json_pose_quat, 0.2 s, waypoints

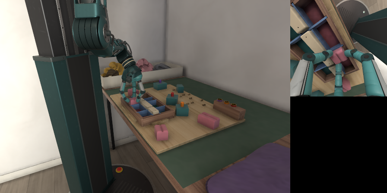R 94 145 71, 0 0 -100, -99 10 0, 37, tips 0 -26 152, 23 13 152, -24 14 152. Base. Camera 488 -470 374, -44 82 -37, 89 46 -2
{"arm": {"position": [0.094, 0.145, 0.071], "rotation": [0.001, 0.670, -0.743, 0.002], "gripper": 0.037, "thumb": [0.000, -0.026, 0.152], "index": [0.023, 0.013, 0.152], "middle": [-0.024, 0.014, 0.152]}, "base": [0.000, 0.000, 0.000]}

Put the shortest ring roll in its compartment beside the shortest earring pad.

{"arm": {"position": [0.094, 0.145, 0.063], "rotation": [0.001, 0.671, -0.741, 0.002], "gripper": 0.023, "thumb": [0.000, -0.017, 0.149], "index": [0.011, 0.006, 0.147], "middle": [-0.012, 0.005, 0.146]}, "base": [0.000, 0.000, 0.001]}
